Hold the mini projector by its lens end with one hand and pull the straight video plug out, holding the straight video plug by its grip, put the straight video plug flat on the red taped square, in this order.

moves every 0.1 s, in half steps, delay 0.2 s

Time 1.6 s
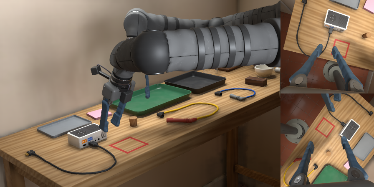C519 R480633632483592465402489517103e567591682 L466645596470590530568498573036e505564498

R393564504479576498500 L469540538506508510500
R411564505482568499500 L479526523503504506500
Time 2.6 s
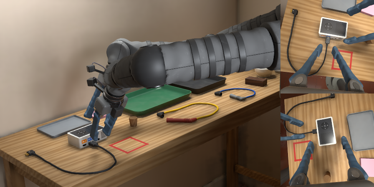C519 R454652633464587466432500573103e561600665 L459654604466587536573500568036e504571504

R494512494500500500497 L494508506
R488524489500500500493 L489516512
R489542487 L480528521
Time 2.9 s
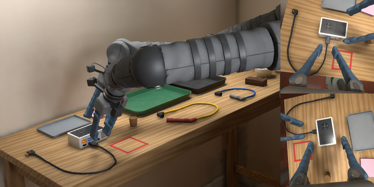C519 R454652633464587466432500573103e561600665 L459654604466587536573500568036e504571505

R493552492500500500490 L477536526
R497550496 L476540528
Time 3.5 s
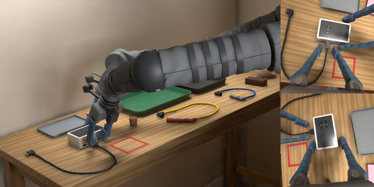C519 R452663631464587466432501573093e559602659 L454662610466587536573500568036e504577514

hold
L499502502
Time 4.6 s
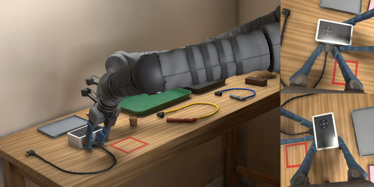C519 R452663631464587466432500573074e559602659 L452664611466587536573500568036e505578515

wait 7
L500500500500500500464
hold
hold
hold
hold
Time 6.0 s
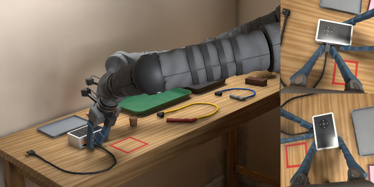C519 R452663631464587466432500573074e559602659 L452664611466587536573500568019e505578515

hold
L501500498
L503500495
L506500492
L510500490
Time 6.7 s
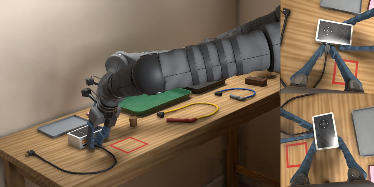C519 R453663630464587465431501572074e559602659 L453664610465586537573500568019e505578514

L516500483
L519500481
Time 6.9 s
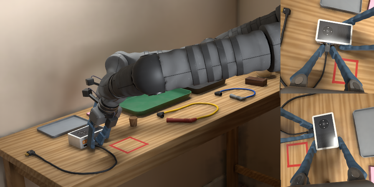C519 R453663630465587464430501571074e559602659 L453664610465586537573500568019e505578513

L519500481
L520500479
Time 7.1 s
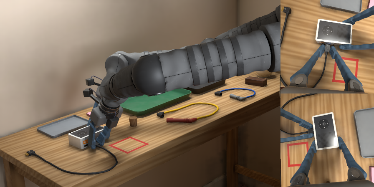C519 R453663629465587464430502571074e559602659 L454664609465586537573500568019e505578512

L516500483
L513500484
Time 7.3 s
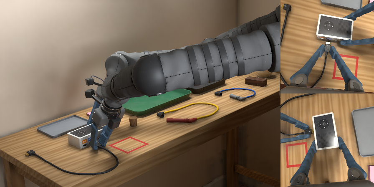C519 R452663631464587466432500573074e559602659 L457664607466587537573500568019e505578510

L511500488
L506500492
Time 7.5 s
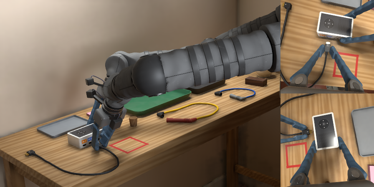C519 R452663631464587466432500573074e559602659 L458664605466587536573500568019e505577508

hold
hold
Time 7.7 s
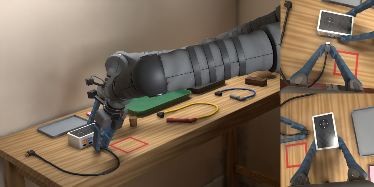C519 R452663631464587466432500573074e559602659 L458664605466587536573500568019e505577507

hold
R500500500502500501523 L505488503500502500500
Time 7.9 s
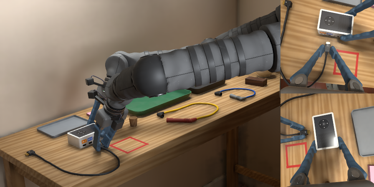C519 R452663631464587466432500573074e559602659 L458664605466587536573500568019e505577507

L512476504500508500500
L528462508498518499500
R500500500500500500500 L546458511497526496500
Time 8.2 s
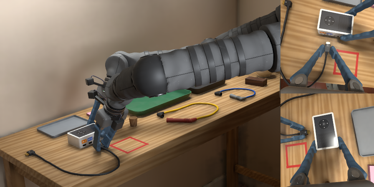C519 R452663631464587466432500573074e559602659 L459664605466587537574500568019e505576506

R500500500 L572468518496536495500
R500498500 L588484522496542495500
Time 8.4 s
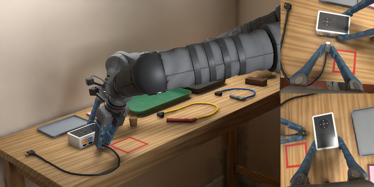C519 R452664631463587466432500573096e559602659 L462659606469587539578500562019e504574505

R500486500 L592502522495542497500
R500472500 L583514519496538498500
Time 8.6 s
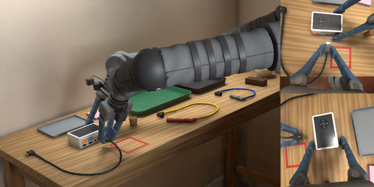C519 R452664631463587466432500573097e559602659 L467657607473588540583500555019e504572505

R502448501 L563528513497530496500
R507430499 L541538508497522496500
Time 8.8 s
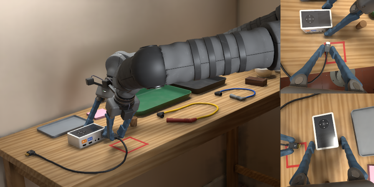C519 R452662631463587466432500573097e559602660 L475658609479588542590500544019e504571505

R523416499e517492545 L520538506
R547416498 L510530503e500510509
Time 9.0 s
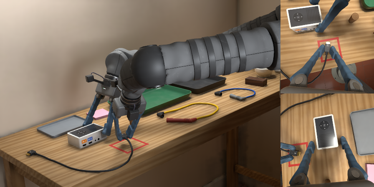C519 R452658631463587466432500573097e560600662 L481660610483589543593500536019e504573506

R560426498 Le499502506
R564440498 L500508500
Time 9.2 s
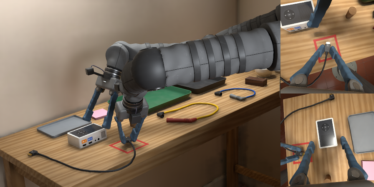C519 R454651631463587466432499573097e562600667 L482663611485589543594500533019e504574506

R558456497
R548468499
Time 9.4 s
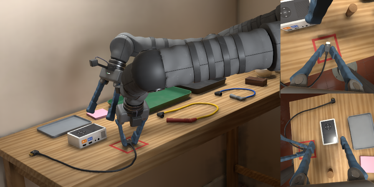C519 R460644631463587467432499573097e565601672 L482665611485589543594500533019e504574507

R530480498 L500500500
hold
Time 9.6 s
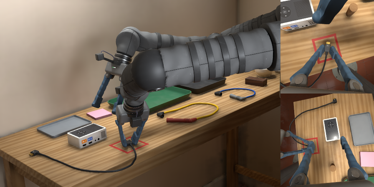C519 R465640630463587467432499573097e568601676 L482665611485589543594500533019e504574507

hold
hold
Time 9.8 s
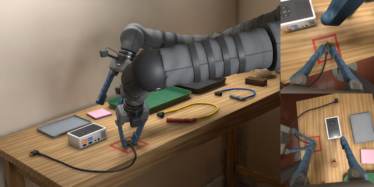C519 R467639630463587466432499573097e569601678 L482665611485589543594500533019e504574507

hold
R500500500 L500500500500500500531
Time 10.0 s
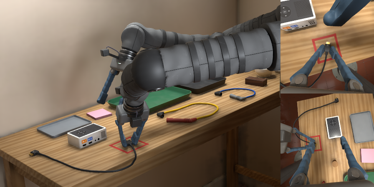C519 R467639630463587466432500573097e569601678 L482665611485589543594500533019e504574507

hold
hold
hold
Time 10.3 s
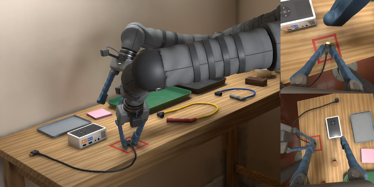C519 R467639630463587466432500573097e569601677 L482665611485589543594500533019e504574507

hold
hold
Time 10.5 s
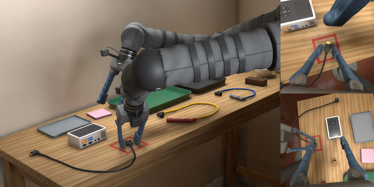C519 R467639630463587466432500573097e569601677 L482665611485589543594500533050e504574507

L500492500
L500480500
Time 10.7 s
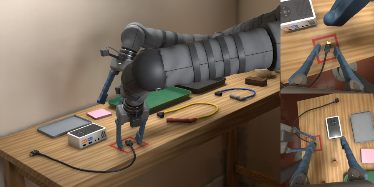C519 R467639630463587466432500573097e569601677 L482665611485589543594500533050e504574507

L501458498
L502434496
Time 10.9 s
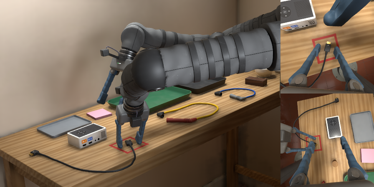C519 R467639630463587466432500573097e569601677 L482664611485589543594500533050e504573507

L506416485
L513408466
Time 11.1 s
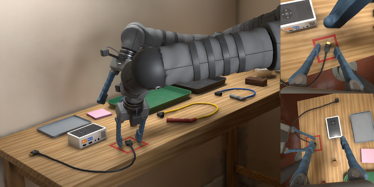C519 R467639630463587466432500573097e569601677 L482661610485589543594500533050e504570506

L518414449
L520424441
